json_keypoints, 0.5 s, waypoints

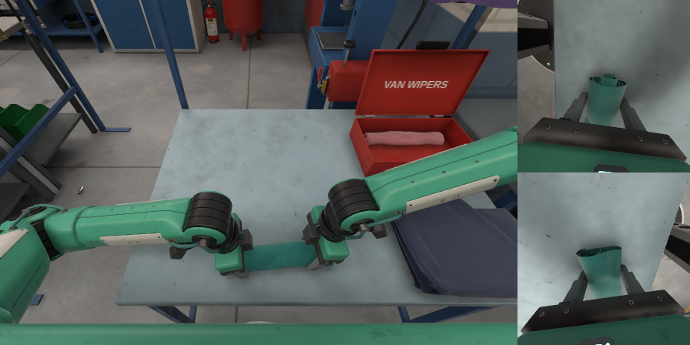R 351 -123 15, -2 20 -98, -99 -11 0, 60. L 336 38 14, 2 -21 -98, 99 10 0, 63. Base. Head 0 50. Camera 132 -1 576, 64 0 -77, 0 -100 0
{"right": {"points": [353.7, -147.7, 132.3, 390.9, -119.0, 14.8, 311.1, -127.7, 14.8]}, "left": {"points": [332.7, 64.0, 131.5, 376.7, 42.7, 14.4, 294.4, 34.1, 14.3]}, "base": [0.0, 0.0, 0.000], "head": [-0.001, 0.874]}

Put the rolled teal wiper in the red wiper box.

{"right": {"points": [353.5, -147.8, 132.0, 387.6, -119.4, 14.5, 313.8, -127.4, 14.6]}, "left": {"points": [331.6, 63.6, 131.6, 372.0, 41.9, 14.8, 298.6, 34.2, 14.1]}, "base": [0.0, -0.1, 0.000], "head": [-0.001, 0.873]}
